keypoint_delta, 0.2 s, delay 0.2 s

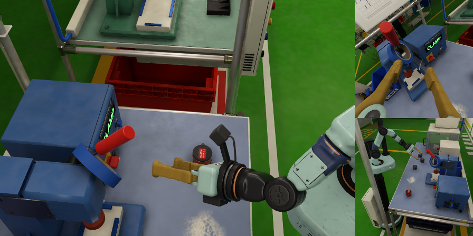R -19 587 354, -81 39 44, 58 63 51, 51. Camera 903, -1 78 63, 100 1 0

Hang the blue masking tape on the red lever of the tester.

R499500501472472475529532525
